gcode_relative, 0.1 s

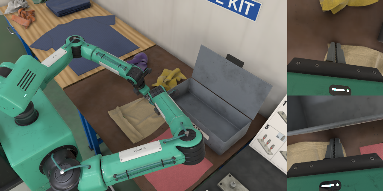R 641 -102 16, 31 0 -95, -2 -100 0, 3. L 646 77 16, 32 0 -95, -1 -100 0, 3. Base. Camera 49 -682 1012, 43 56 -71, 78 -62 -2

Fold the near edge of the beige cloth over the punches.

T1 G91 G1 X-2.3 Y-0.4 Z4.7 A0.0 B0.5 C-0.1 S5.5
T2 G91 G1 X-2.7 Y0.3 Z5.7 A0.1 B0.3 C-0.2 S6.2
